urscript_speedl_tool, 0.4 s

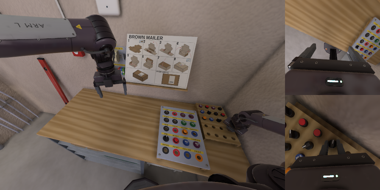R 653 668 337, 44 87 24, 48 0 -88, 26. L -149 331 356, 0 100 0, 98 0 18, 110. Base. Camera 731, 0 69 72, 100 0 0

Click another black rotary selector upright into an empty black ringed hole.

speedl(in_tool([0.032, 0.000, -0.056, 0.00, 0.00, 0.00]), a=5) # right
rq_move(254) # right
speedl(in_tool([0.000, 0.000, 0.000, 0.00, 0.00, 0.00]), a=5) # left
rq_move(0) # left
set_base([0.000, 0.000, 0.000])
